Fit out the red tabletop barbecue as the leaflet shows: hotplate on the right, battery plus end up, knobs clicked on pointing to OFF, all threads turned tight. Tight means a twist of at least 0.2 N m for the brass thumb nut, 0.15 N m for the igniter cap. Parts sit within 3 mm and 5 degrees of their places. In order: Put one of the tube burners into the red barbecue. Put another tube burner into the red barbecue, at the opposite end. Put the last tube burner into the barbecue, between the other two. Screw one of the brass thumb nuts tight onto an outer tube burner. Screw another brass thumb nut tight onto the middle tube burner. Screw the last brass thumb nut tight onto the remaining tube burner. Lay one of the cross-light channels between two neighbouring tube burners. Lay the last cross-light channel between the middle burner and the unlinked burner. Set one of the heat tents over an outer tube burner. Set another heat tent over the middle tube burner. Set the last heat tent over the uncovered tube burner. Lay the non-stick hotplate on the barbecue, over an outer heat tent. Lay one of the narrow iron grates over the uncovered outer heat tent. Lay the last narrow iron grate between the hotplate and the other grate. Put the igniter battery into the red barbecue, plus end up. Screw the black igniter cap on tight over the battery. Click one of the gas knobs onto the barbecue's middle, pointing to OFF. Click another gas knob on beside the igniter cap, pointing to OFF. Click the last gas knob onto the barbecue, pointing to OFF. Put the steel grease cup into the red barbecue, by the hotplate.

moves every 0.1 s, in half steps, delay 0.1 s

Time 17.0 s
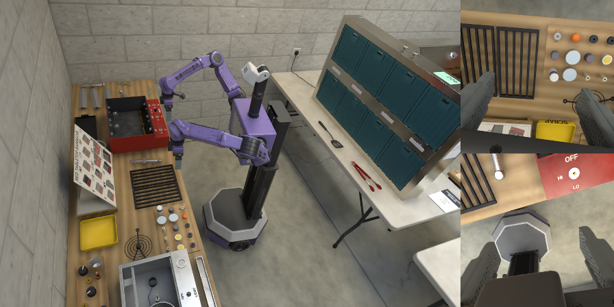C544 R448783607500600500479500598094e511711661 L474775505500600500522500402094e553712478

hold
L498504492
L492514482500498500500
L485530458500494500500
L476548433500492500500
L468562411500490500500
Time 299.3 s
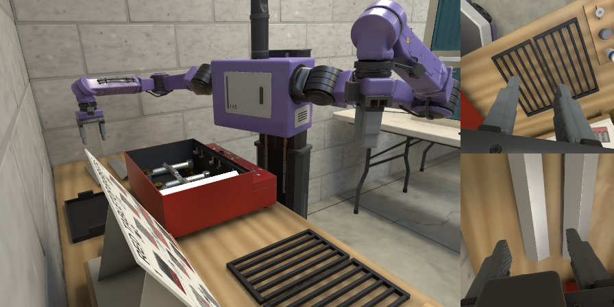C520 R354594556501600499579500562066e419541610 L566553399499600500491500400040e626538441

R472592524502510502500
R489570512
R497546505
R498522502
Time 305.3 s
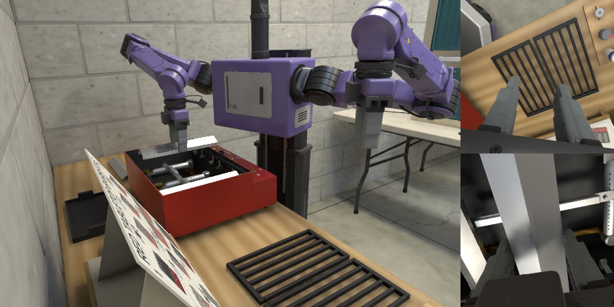C520 R455582488499600500451499587058e410502555 L566553398500600500491500400040e626538441

hold
hold
hold
hold
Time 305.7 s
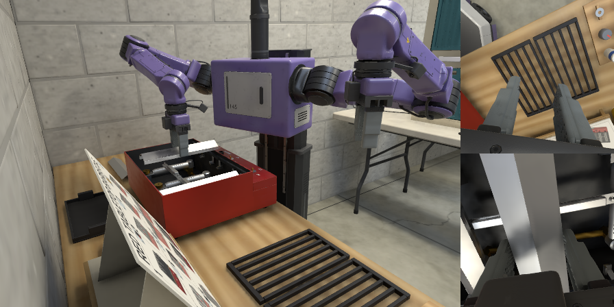C520 R455585488499600499451500587058e410503553 L566553398500600500491500400040e626538441

hold
R500514502
R502530502
R502546502
R502552502e491526484
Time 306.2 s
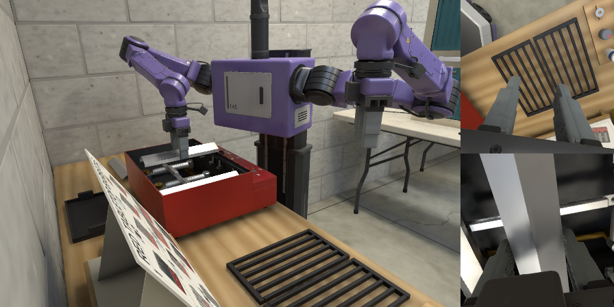C520 R455588488499600500451500587058e409504553 L566553399500600500491500400040e626538441

R500548502
R500542500
R500536500
R500534500
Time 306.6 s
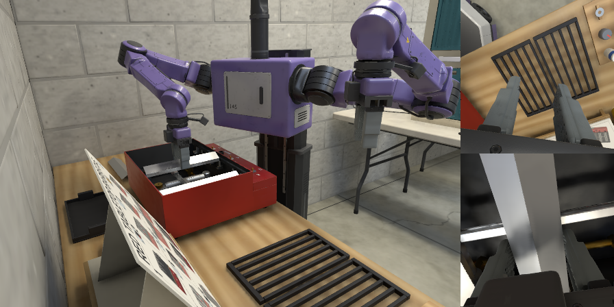C520 R455596488499600500451500587058e408508550 L566553399500600500491500400040e626538441

R500530500
R500524500
R500514500
hold
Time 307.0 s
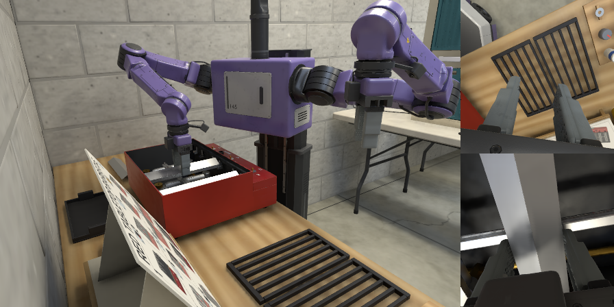C520 R455602488500600500451500587058e408510548 L566553398500600500491500400040e626538441

R500500502500498500500
hold
hold
R500502500500500500510
R500502500500500500508
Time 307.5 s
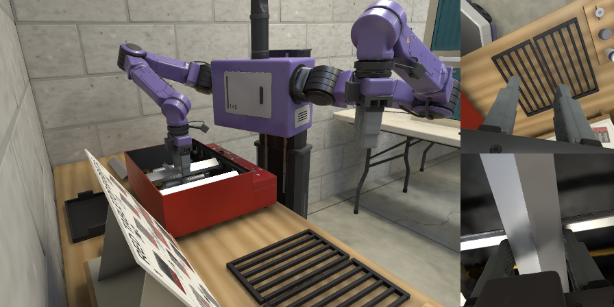C520 R455602488500600500450500587058e408510548 L566553398500600500491500400040e626538441

hold
hold
R500496500
R500484500e498498508
R500464500e501488515
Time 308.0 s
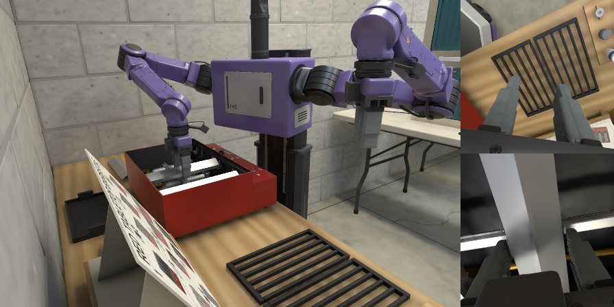C520 R455602488500600500450500587066e408510547 L566553398500600500491500400040e626538441

R496432501500498500500e503474531
R487404505500494500500e508460547
R466394515500484500500e502470572
R445402526502472500500e494488591
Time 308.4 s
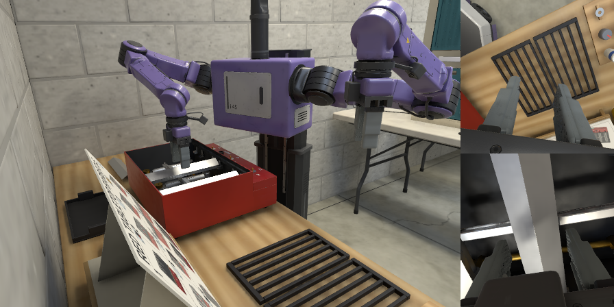C520 R454593488500600499449500586066e408507552 L566553398500600500491500400040e626538441

R422436536502462500500
R411468541502458500500
R406496544502456500500
R405508548502454500500
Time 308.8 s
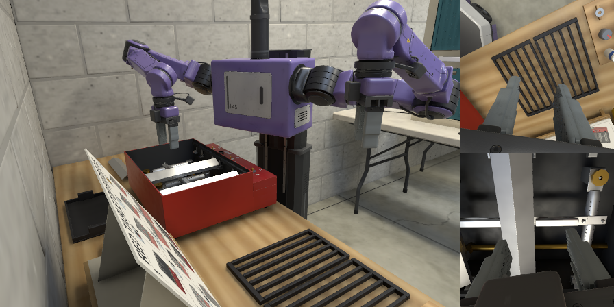C520 R443579494500600499434501575066e407507568 L566553399499600500491500400040e626538441

R410512552502452500500e499558588
R413514558502452500500e504562589
R418514563502454500500e511564587
R421514570502454502500
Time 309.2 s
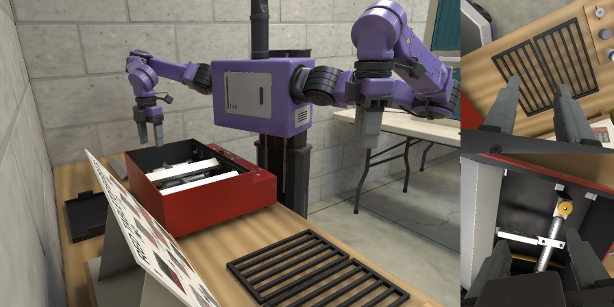C520 R428581502501600499416501554066e407517583 L566553398499600500491500400040e626538441

R426514575502454502500
R431512579502452502500
R432512581502454500500
R432514581502454500500
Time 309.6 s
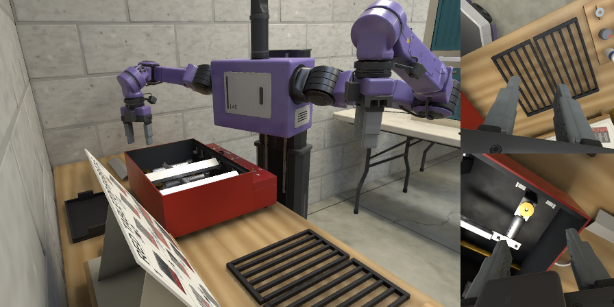C520 R414583514500600499404501529066e411528599 L566553399500600500491500400040e626538441

R432514583502454500500
R432514583502452502500
R432514583502452502500
R434514584502454502500
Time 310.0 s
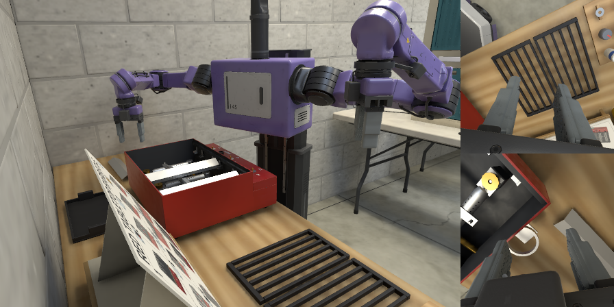C520 R403585528501600499400501501066e419539611 L566553399500600500491500400040e626538441

R434514584502454500500
R434516584502454500500
R432524583502454500500
R432536581502454502500
